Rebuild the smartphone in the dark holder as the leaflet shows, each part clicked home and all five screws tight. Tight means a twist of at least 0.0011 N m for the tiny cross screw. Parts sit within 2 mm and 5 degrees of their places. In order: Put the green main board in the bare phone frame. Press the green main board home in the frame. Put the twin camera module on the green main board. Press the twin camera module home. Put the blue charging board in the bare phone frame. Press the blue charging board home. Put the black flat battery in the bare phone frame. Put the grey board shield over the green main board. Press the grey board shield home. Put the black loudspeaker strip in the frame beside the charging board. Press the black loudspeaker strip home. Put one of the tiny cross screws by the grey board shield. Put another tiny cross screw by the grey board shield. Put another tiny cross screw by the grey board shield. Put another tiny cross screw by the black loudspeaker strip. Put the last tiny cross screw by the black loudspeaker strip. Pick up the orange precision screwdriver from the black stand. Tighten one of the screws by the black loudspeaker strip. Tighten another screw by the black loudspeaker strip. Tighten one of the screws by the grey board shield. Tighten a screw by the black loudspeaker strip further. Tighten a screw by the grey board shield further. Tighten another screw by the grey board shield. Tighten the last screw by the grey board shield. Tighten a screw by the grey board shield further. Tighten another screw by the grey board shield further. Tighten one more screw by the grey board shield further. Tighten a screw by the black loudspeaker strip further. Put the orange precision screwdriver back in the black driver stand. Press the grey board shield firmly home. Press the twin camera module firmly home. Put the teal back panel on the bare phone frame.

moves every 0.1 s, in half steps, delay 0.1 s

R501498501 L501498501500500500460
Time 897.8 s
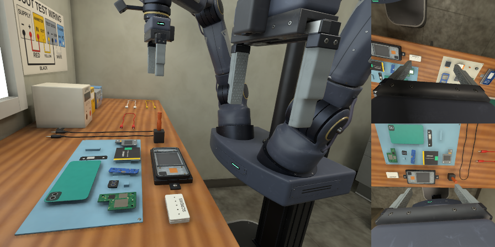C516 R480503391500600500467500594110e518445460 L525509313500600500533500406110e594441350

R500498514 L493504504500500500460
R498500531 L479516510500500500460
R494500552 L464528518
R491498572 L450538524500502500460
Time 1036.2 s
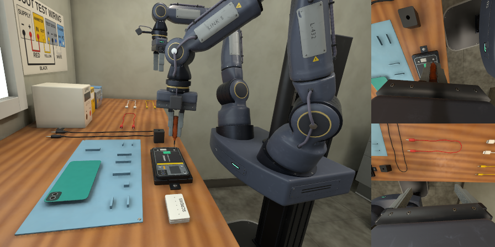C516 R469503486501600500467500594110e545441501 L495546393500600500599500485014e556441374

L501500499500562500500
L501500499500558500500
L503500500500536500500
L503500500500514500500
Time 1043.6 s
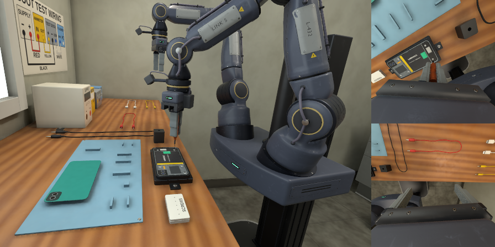C516 R469503486501600500467500594110e545441501 L496546393500600500532500595014e559441390

L501498499500500500500
hold
hold
L503502500e500502511
L503502500500508500500e500502517
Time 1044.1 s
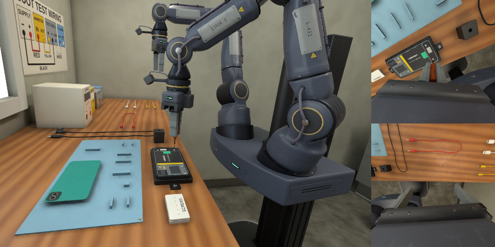C516 R469503486501600500467500594110e545441501 L495546393500600500532500595014e559441390

L503502500500550500500e499500501
L503500500500596500500
L504500499500622500500
L504500499500626500500
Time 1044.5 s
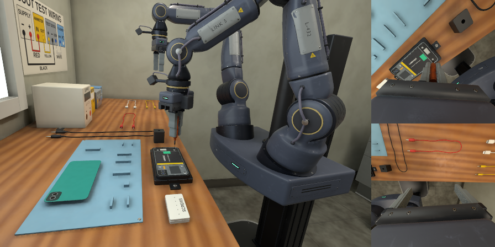C516 R469503486501600500467500594110e545441501 L496546393500600500570500572014e558441387

L504500499501626501500
L503500500500624500500
L501500499500626500500
L501500499500626500500
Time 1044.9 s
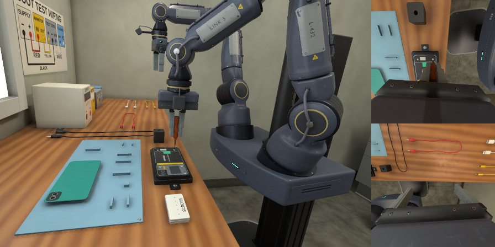C516 R469503486501600500467500594110e545441501 L496546393500600500600500490014e557441378

L501500499500624500500
L503500500500624500500
L501500499500624500500
L501500499500624500500
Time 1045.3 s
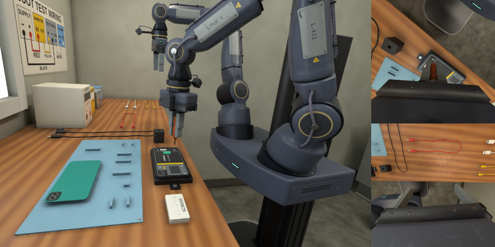C516 R469503486501600500467500594110e545441501 L496546393500600500556500417014e555442370

L501500499500628500500
L501500499500626500500
L501500499500626500500
L501500499500626500500
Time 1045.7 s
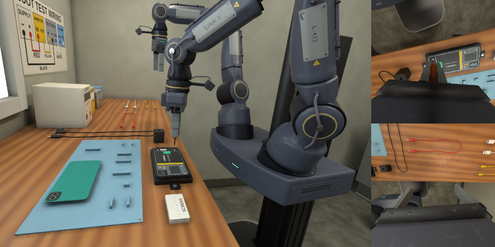C516 R469503486501600500467500594110e545441501 L496546393500600500470500405014e554444363

L503500500500626500500
L503500500500626500500
L503500500500628500500
L501500499500628500500
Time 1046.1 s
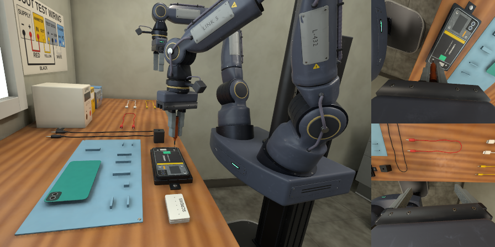C516 R469503486501600500467500594110e545441501 L496546393500600500407500464014e552446357

L501500499500626500500
L503500500500626500500
L503500500500624500500
L503500500500624500500
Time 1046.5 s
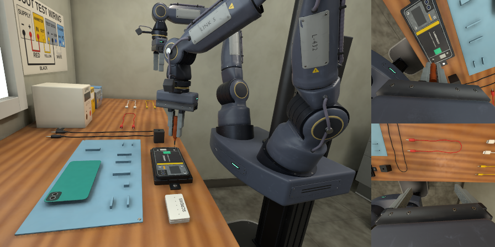C516 R469503486501600500467500594110e545441501 L496546393500600500414500550014e550449351

L501500501500624500500
L501500501500628500500
L503500500500628500500
L503500500501618501500
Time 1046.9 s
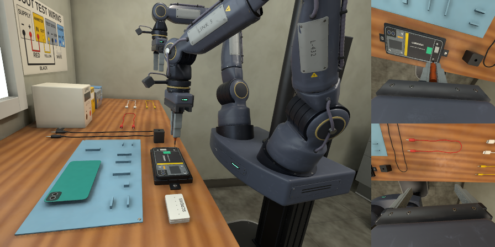C516 R469503486501600500467500594110e545441501 L496546393500600499484501599014e547453346

L501500499501578501500
hold
hold
hold
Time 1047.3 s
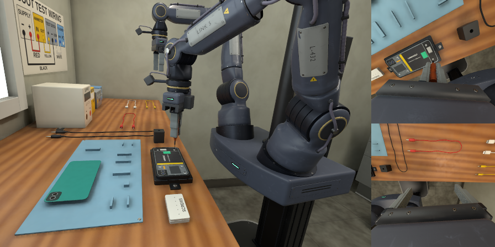C516 R469503486501600500467500594110e545441501 L496547393500600500530500596014e547454343

L501496501500500500500
L501494501500492500500
L503494500500450500500
L503496497500404500500
L501498499500380500500
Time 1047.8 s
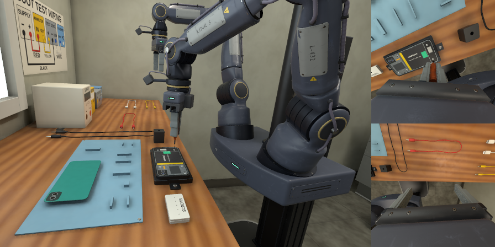C516 R469503486501600500467500594110e545441501 L496546393500600500508500600014e548452345

L501498499500374500500
L503498500500374500500
L503498500500374500500
L503498500500374500500
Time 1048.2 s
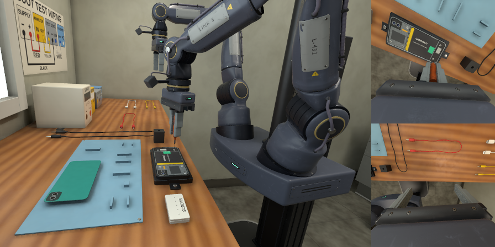C516 R469503486501600500467500594110e545441501 L496546393500600500428500569014e550449351

L501500499500374500500
L501500499500374500500
L503498500500374500500
L503498500500376500500
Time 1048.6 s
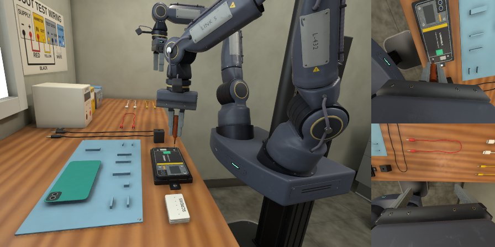C516 R469503486501600500467500594110e545441501 L496546392500600500401500487014e552446357

L503498500500374500500
L503498500500374500500
L501498499500376500500
L501500499500374500500
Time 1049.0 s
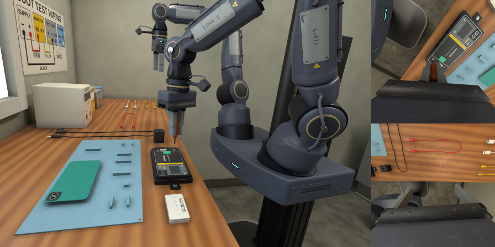C516 R469503486501600500467500594110e545441501 L496546393500600500449500414014e554444362

L503500500500376500500
L504498501500376500500
L503498500500374500500
L503498500500374500500
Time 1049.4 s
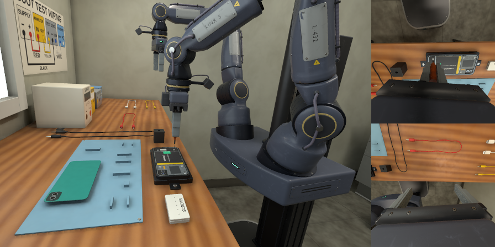C516 R469503486501600500467500594110e545441501 L496546393500600500534500406014e555442368

L503500500500374500500
L501498501500374503500
L500498500500374503500
L501498499500374500500
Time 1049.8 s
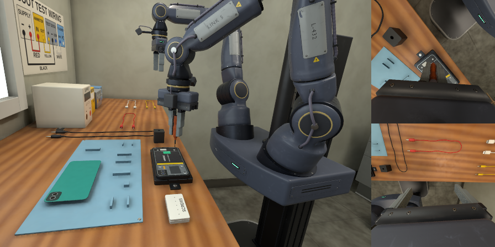C516 R469503486501600500467500594110e545441501 L496546393500600500595500468014e557441375

L501500499500374500500
L501500499500372500500
L503498500500376500500
L503500500500376500500
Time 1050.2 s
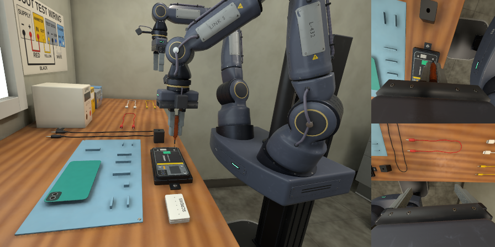C516 R469503486501600500467500594110e545441501 L496546393500600500584500554014e558441384

L501500499500382500500
L501500499500422500500e504504540
hold
L503500500499496501500
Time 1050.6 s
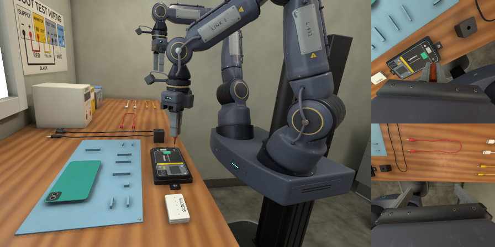C516 R469503486501600500467500594110e545441501 L496546393500600500533500594014e559441391

hold
L503500500500500500500
hold
L501500499
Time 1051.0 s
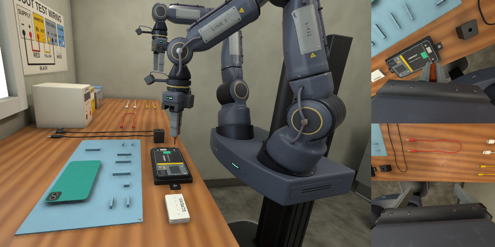C516 R469503486501600500467500594110e545441501 L496546393500600500532500595014e559441392

L501500499500508500500e499502510
L501502499500550500500e499500499
L503502500500596500500
L503500497500620500500
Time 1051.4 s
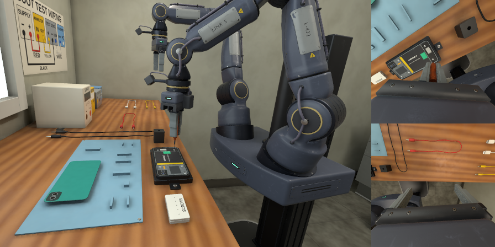C516 R469503486501600500467500594110e545441501 L496547393500600500553500585014e559441390

L503500497501624501500
L503500497501628501500
L504500499500626500500
L503500500500628500500
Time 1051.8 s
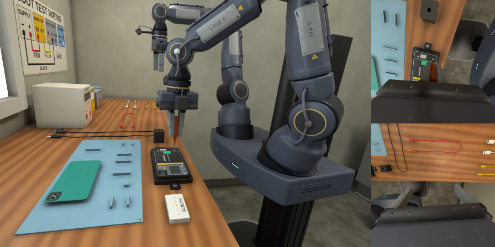C516 R469503486501600500467500594110e545441501 L496547393500600500599500514014e558441380

L503500500500626500500
L503500500500624500500
L501500499500624500500
L501500499500624500500
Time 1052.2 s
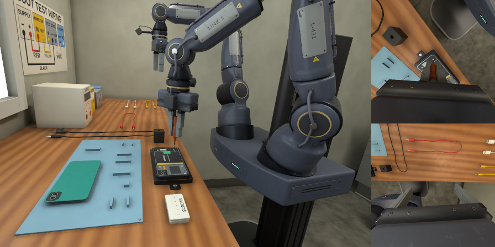C516 R469503486501600500467500594110e545441501 L496547393500600500572500430014e556442372

L501500499500624500500
L503500497500624500500
L503500497500626500500
L501500499500628500500
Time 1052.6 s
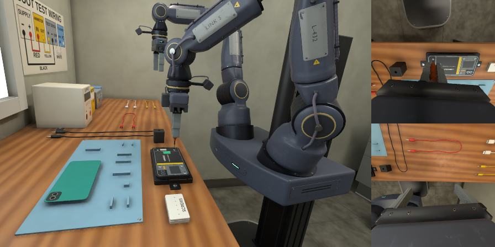C516 R469503486501600500467500594110e545441501 L496547392500600500492500400014e554443365

L503500500500626500500
L503500500500628500500
L503500500500624500500
L501500499500626500500
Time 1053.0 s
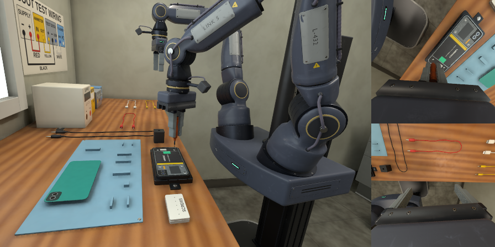C516 R469503486501600500467500594110e545441501 L496547392500600500417500444014e552445359

L501500499500626500500
L503500500500624500500
L503500500499624501500
L503500500500628500500
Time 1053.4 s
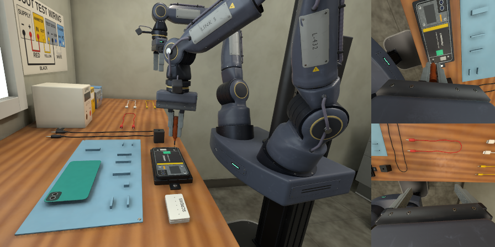C516 R469503486501600500467500594110e545441501 L496547392500600500404500529014e550448353

L501500501500628500500
L500500500500628500500
L503500500500624500500
L503500500500624500500
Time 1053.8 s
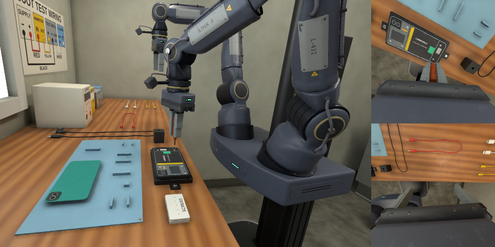C516 R469503486501600500467500594110e545441501 L496547392500600499463501593014e548451347

L503500500500620500500
L503500500501578499500
hold
hold
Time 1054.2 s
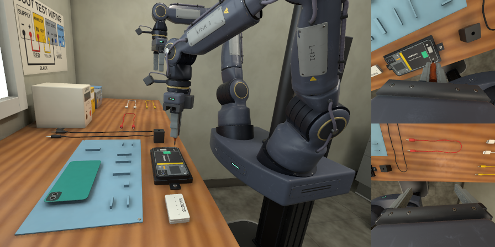C516 R469503486501600500467500594110e545441501 L496547393500600500529500596014e547454344

hold
L501496499
L501494499500492500500
L500494500501450501500
L501496501501406501500
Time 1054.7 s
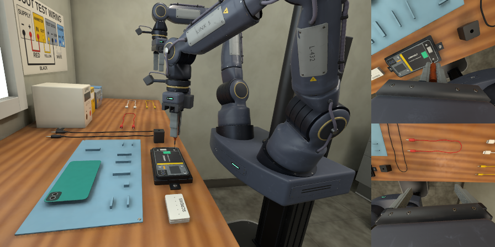C516 R469503486501600500467500594110e545441501 L496546392500600500524500597014e547453344

L503498500500382500500
L503498500500374500500
L501498499500374500500
L501498499499374501500
